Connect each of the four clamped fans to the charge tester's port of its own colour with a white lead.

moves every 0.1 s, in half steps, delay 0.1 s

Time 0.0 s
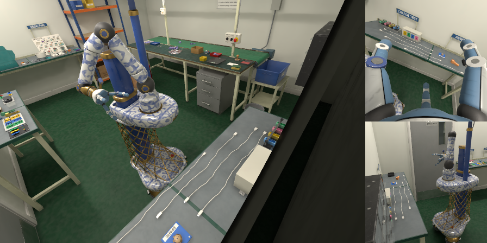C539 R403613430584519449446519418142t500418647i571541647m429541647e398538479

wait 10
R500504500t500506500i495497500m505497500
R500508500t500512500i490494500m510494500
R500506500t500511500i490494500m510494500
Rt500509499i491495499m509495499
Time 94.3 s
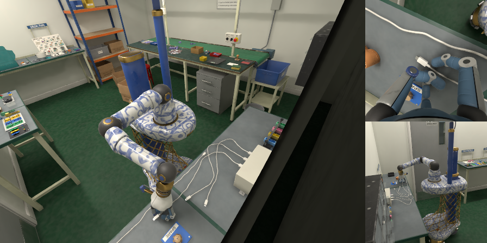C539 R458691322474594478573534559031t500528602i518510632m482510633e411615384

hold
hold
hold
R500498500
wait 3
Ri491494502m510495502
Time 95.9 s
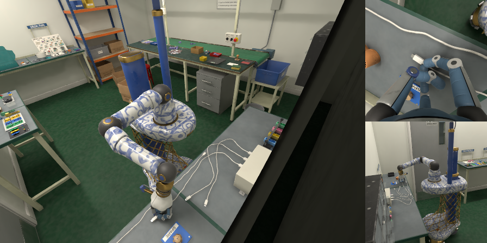C539 R458691322474594478573534559012t500528602i507499635m493499635e411615384

Rt500500499m515499491
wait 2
R506474496
R515444491
R522420488498500504500
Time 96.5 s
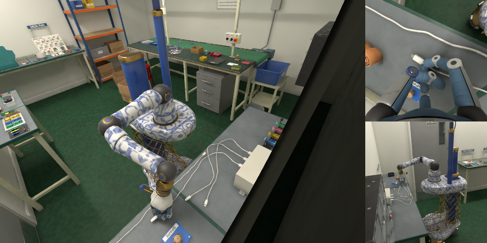C539 R459685321474594478573534559012t500528601i507499635m493499635e412612384

R529404486496498505500
R535396488496498505500
R537396494495498507500e534446490
R543396500494492510500e535448493
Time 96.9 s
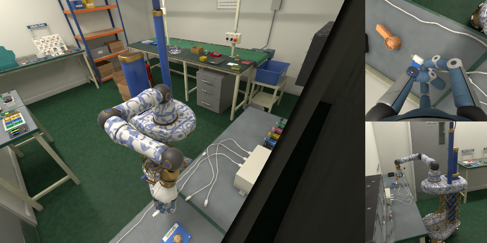C539 R465667319471592475571538559012t500528601i507499635m493499635e416602382

R549398507492486510500
R554404516489480511500
R559412524489478511500
R567420536489476511500e539428512
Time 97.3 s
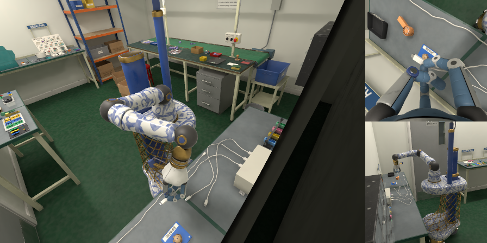C539 R477644322468587464559549564012t500528601i507499635m493499635e425587382

R571432549489476511500e540430514
R574448561489472511500e537446511
R575464570490472509500e534462507
R575480576489472506500
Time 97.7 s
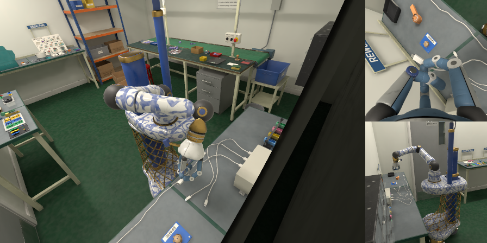C539 R491633331469582452544557569012t500528601i507499635m493499635e431577384

R577492581490470504500e539454516
R573502584494468504500e541456515
R571510585497468503500e540474503
R569516585497468501500e541490495
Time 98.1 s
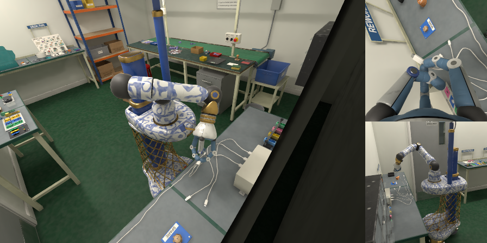C539 R507631348478577440526563573012t500528601i507499635m493499635e439568386

R570518583500466500500e542498492
R571518584504466500500e545502490
R572520582507466499500e548506488
R571522579509466499500e551510486
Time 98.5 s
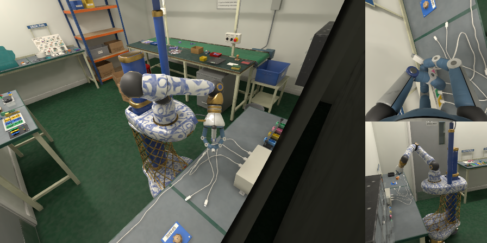C539 R522635366493577437507564577012t500528601i507499635m493499635e449567385

R569524578511466500500e554514485
R572528577513466499500e557518487
R572532577517466501500e560522486
R571536575518466503500e564528487
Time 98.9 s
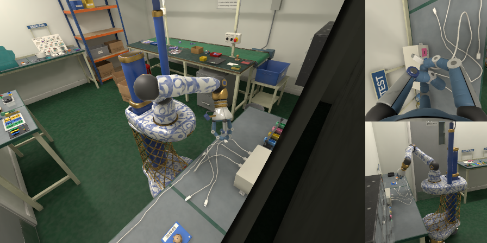C539 R540641385509583445485556581012t500528601i507499635m493499635e465570382

R572540571518466503500e565532488
R571546568517468505500e567538489
R570548566519468506500e571542495
R573552565518468508500e571546497
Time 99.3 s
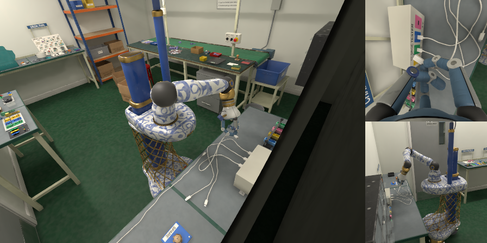C539 R556651400517589459463545582012t500528601i507499635m493499635e480578380

R574554563517470507500e574550500
R575554559515472506500e576552505
R576556557515472506500e575552512
R577558554512474507500e575552518
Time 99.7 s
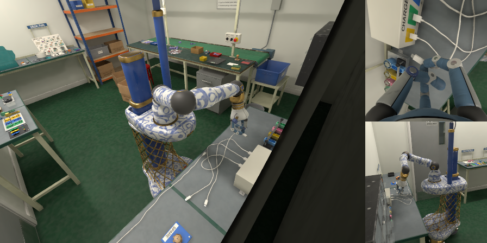C539 R569661412518594471446534577012t500528601i507499635m493499635e492585381

R578558552510476506500e575552527
R572554545507478503500e568548530
R566550540504482502500e559542531
R554542531503486499500e544536525
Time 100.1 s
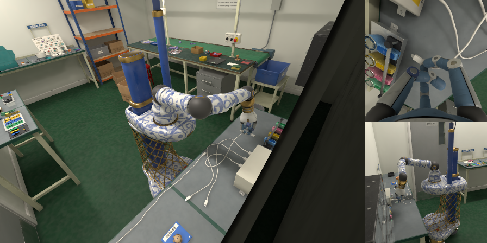C539 R587675424518597481431526568012t500528601i507499635m493499635e512598388

R541532521503490499500
R522516509
hold
hold
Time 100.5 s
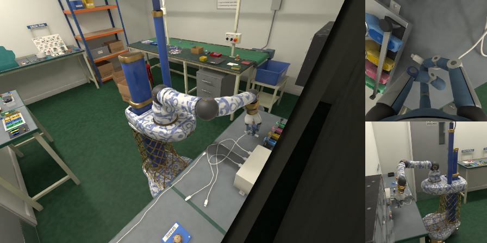C539 R592680427518597482428525565012t500528601i507499635m493499635e516602391

hold
hold
hold
R513498488498498504500
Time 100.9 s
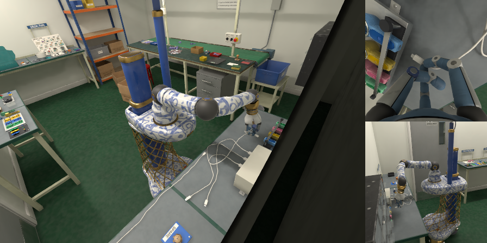C539 R592680427519597482428526565012t500528601i507499635m493499635e516602391

R524498479500496506500
R523500481
R514500488499498502500
hold
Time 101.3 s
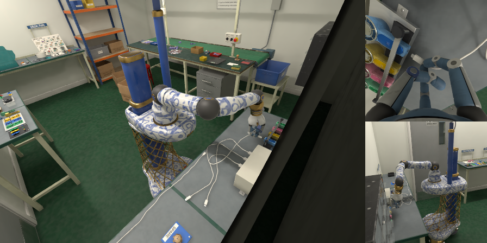C539 R596679423516597482426523563012t500528601i507499635m493499635e518603393

hold
R500498500
hold
hold
hold
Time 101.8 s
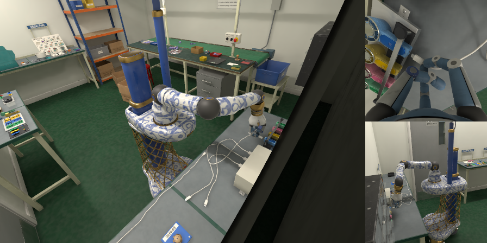C539 R596679423516597482426524563012t500528601i507499635m493499635e518602393

R501500498
R502502494
hold
hold
R503500499
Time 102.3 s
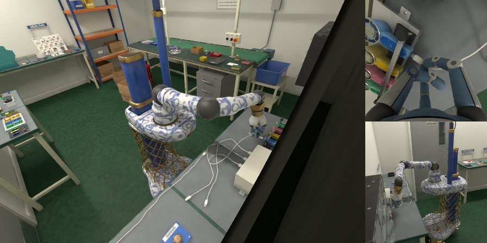C539 R597680423516597482426524563012t500528601i507499635m493499635e518603393

R506500496
R507498494
R507498494
R506498492494500493500
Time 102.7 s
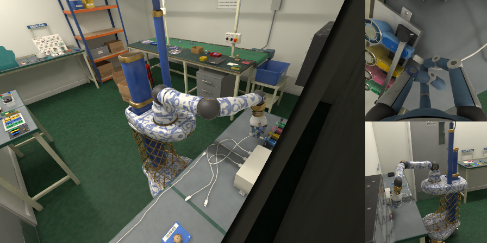C539 R598680422516597482426523563012t500528601i507500636m493500636e519603393

R506498492488500486500
R506498492485502483500
R508498492482502480500e496492498
R508498490481500479500
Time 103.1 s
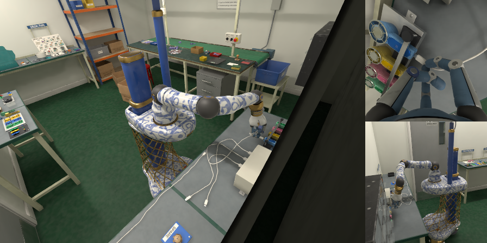C539 R598679422523594476428533561013t500528601i507503637m493503637e518601393

R509498489483500482500
R507500488489502489500t500500501i486492489m514492489
Rm512492491
Ri486490489
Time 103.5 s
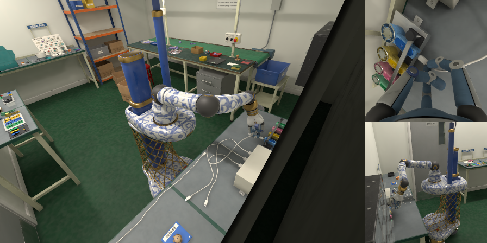C539 R599679421533588466433547557016t500528602i507506637m493506637e518599393

hold
hold
hold
R502502494507500509500
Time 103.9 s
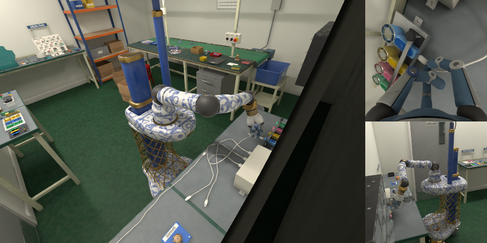C539 R599679421533588466433547557016t500528602i507506637m493506637e518599393

R496502500518500520500
R491504505524500525500
R488502508522500524500
R490500509515500515500
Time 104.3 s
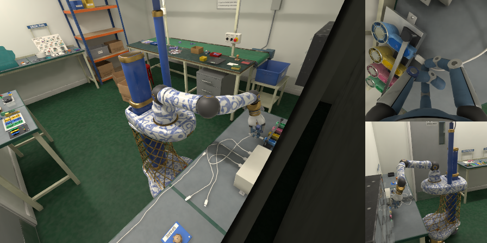C539 R597679422520595478428530562012t500528602i507500636m493500636e518601393

R496500505i486498491m512498493
Rm511497493
hold
Rm511496493
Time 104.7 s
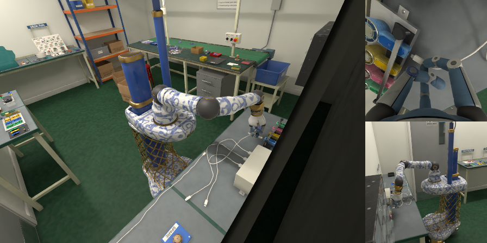C539 R596680423516597482426524563012t500528602i506499636m493499636e518602393

Ri487499491
R503500497
R504500495
R505500493
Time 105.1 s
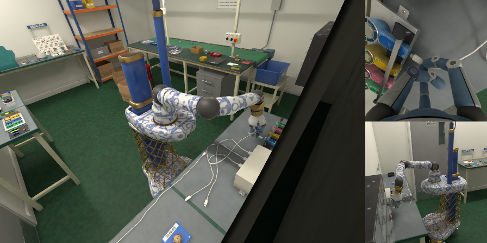C539 R597680423516597482426524563012t500528602i506498635m492498636e518602393

R507498494
R507498494
R508498492498500499500
R508498490494500493500
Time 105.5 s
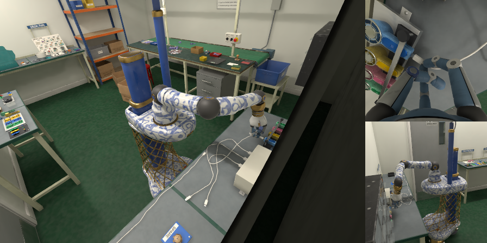C539 R597680422516597482426524563012t500528602i506499636m492498636e518602393

R508498492488500486500
R506498492483500482500e496490498
R506498492481500479500e496492498
R508498490481500479500
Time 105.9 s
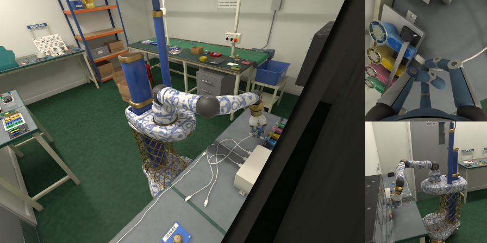C539 R599679422525593474429536560013t500528602i506503636m492501637e518600393

R507498488485502483500
R505498489491502490500t500500499
R505500489
Rt500500501i490492491m513494491
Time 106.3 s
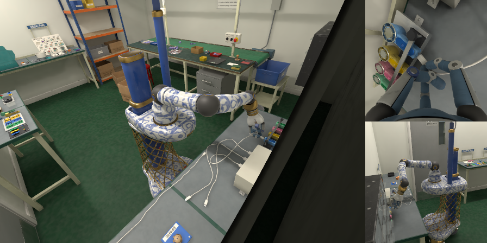C539 R599678421534588467433548557014t500528601i504505636m490501638e518599393

Rm512494492
hold
hold
R502502484492502494500
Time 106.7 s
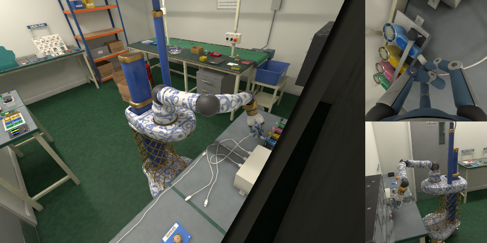C539 R600678421534588467433548557014t500528603i503505636m489500638e518599393

R502500479483502484500
R504498476482502482500
R508498475485502483500
R510500476488504486500t500500499
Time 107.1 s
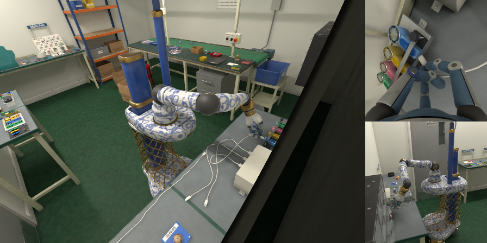C539 R600678421542581459437559551017t500528603i502506635m486502639e518597394

R512500477491504490500
R513500475492502492500m514493492
R513500473493502495500
R514500471495504496500t500500501
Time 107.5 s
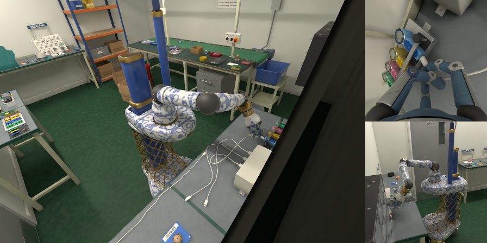C539 R600677420547577456441564549019t500528602i502509635m486505639e518597394

Rm514490492
hold
R513502475496504498500
hold
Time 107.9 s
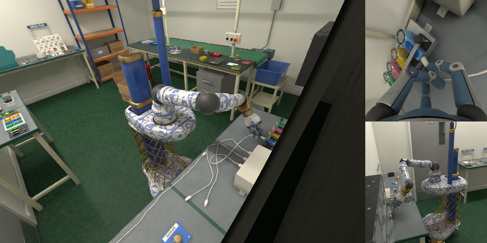C539 R600677420548576455441565548021t500528603i502510635m486507639e518597394

R508504480
R501508487
R493510495
R488510502e503510499
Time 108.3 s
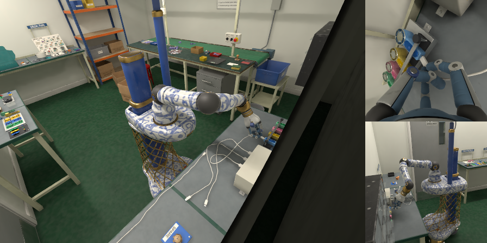C539 R599678420548575455442566548016t500529603i502505635m486502639e518597394

R488508502m514494493
Rm512497495
R499500497
Ri491495493m510498496
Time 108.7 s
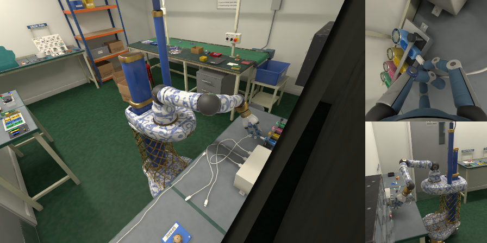C539 R598679421548575454443566548013t500529603i503501634m488498638e519598394

Rm510497495
Rt500500499i514508506m489507500
Ri514510506m492509499
Ri514511506m493510499
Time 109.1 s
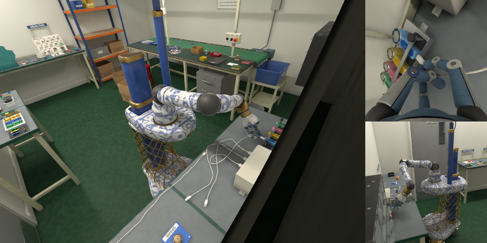C539 R598679421548575454443566548022t500528602i511505638m483501637e519598394

Ri517511507m488512506
Ri510506506m495507507
Ri505503504m499504505
Ri499500502m501502504
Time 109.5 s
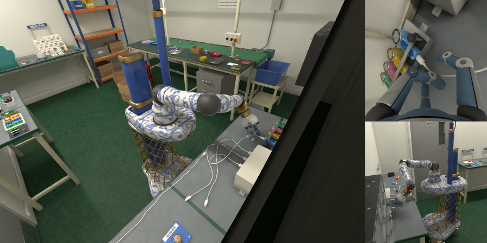C539 R598679421548575454443566548040t500528602i525514645m475511643e519598394

Ri498499501
Rt500500501m500501503
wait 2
R482482508503492503500t500482517i511506495m490507495
R462464514506482507500t500454529i507503489m494504488
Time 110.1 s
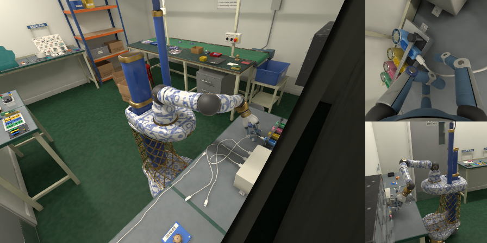C539 R598679421548575454442566548039t500528604i523514646m476513647e518597394

R437456511508474508500t500454525i503501487m497502487
R425462504510470508500i496498491m504498491
R421470493509466510500t500484503i492496496m508496496e402462449
R421476487508464512500t500494500i495497499m509495499
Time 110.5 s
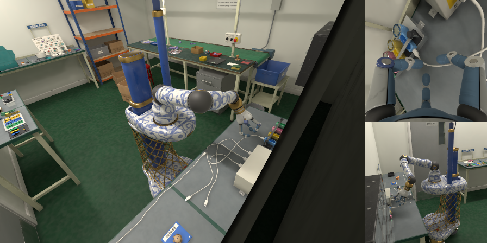C539 R585671423551580468430560539037t500480632i526515633m474515633e501587385

R423484481507462509500t500501500i496498500m504497500
R426488480505462509500t500503500i496498500m503498500
R429492479505462509500t500505498i493496496m506496496
R431494478505464509500t500499500i499499500m502499500e392480484
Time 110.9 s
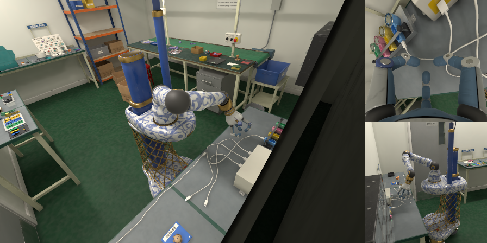C539 R571668420552584483420555523030t500479632i521512632m480511633e484583379

R432496476503464508500t500504498i493496497m507496496e395484491
R433498474502462505500t500511494i485492491m515492490
R435498475501462503500t500499502i501501502m498501502
R435500475501462503500t500495503m493504505
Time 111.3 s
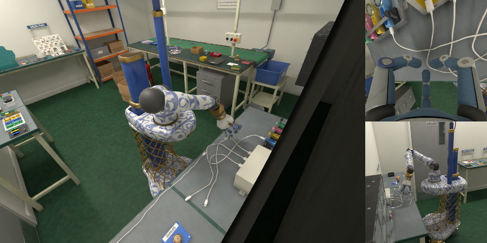C539 R556667416550587498413550501012t500484629i512507628m489506628e462579377

R436502476500462504500e415496512
R437504474500462506500e419512508
R437506474499462508500
R435510475499462508500
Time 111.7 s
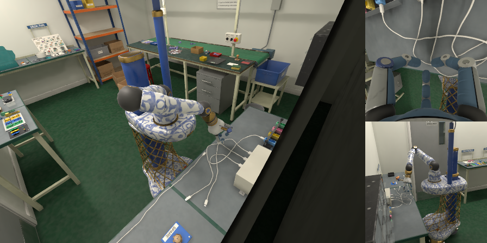C539 R540667410545588513415547475025t500479632i517510633m482510633e439579380

R435514475496462509500
R435518475495462511500
R436528476493462512500
R436540476494464510500
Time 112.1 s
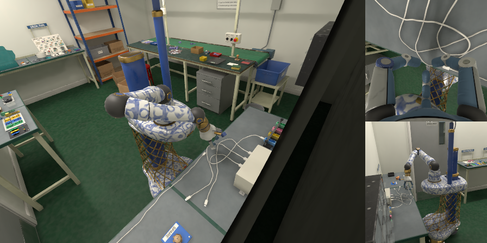C539 R528670406536591521421542455025t500479632i518511633m482510633e429585381

R446554480494468508500
R459560483495472507500
R476556490496476505500
R489546495497484503500e510530487
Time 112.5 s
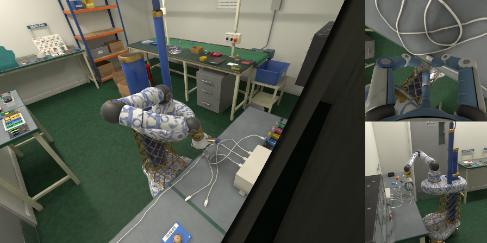C539 R516681402526593525432536436025t500479632i518511633m482510633e424592380

R496526498497492501500
hold
hold
hold
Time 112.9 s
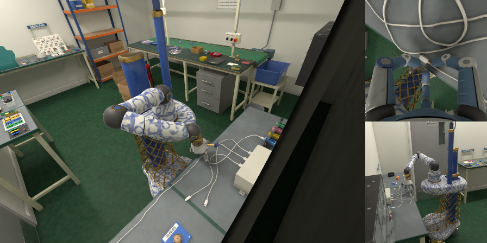C539 R514687401523594525437534430025t500479632i518511633m482510633e425596379

Rt500504504
Rt500514506
Rt500520497
Rt500527484
Rt500526481
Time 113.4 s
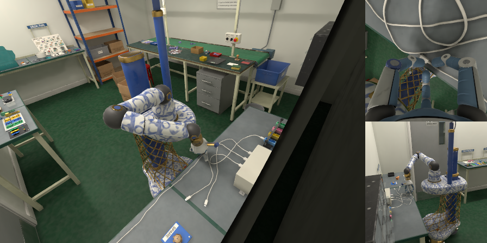C539 R514687401523594525437534430017t500492636i518511633m482510633e425596379

Rt500523478
Rt500518479
hold
Rt500505493
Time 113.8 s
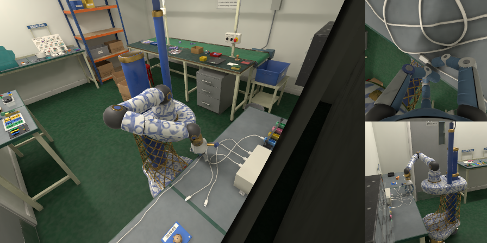C539 R514687401523594525437534430028t500525606i518511633m482510633e425596379

hold
hold
R502502501
R501506503
R501510503
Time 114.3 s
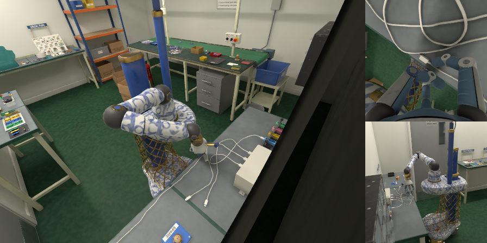C539 R515687401523594525437534431030t500528602i518511633m482510633e426596378

R501512503
R501512503
R500510500
R500510500
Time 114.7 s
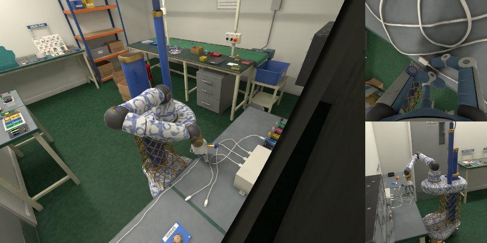C539 R515690402523594525437534431030t500528602i518511633m482510633e426597378

R500510500
R500508500
R500500500
hold
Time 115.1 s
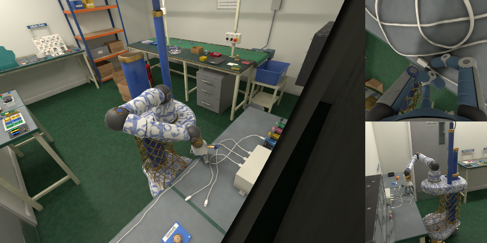C539 R515691402523594525437534430030t500528602i517510632m482510632e427598377

hold
hold
hold
hold
hold
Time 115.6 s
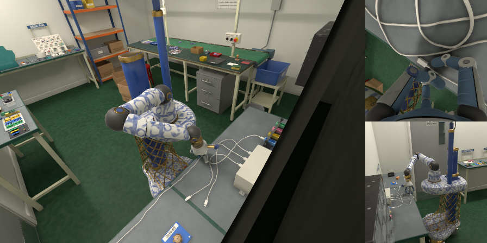C539 R515691402523594525437534430030t500528602i518510633m482510633e427598377

R500498500
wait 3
Ri491494502m510495502
Ri490494502m510494502
Ri490494500m511494499
Ri488493497m513493495
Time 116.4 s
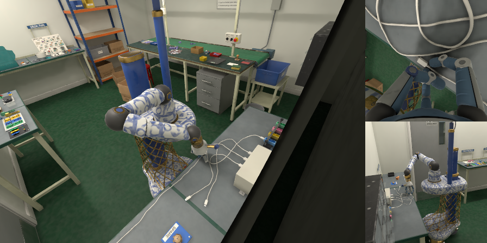C539 R515691402523594525437534430019t500528602i510506635m490506635e427598377

Ri487493494m513492494
Ri486493493m513493493
Rt500500499i486496491m515495491
hold
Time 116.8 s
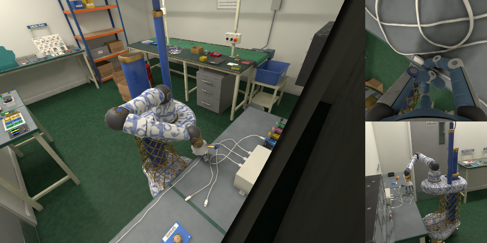C539 R515691402523594525437534430012t500528602i507499635m493500635e427598377

hold
Rt500500501
R502492501500504500500i485499491
R510472506500508500500
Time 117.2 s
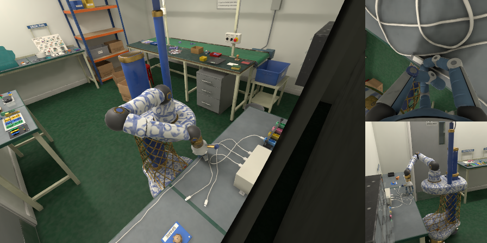C539 R515690402523594525436534431012t500528602i507499635m493499635e427598378

R525456517500516500500
R549452533499524502500
R569458543499530502500e574458487
R582468549499534502500e595464485
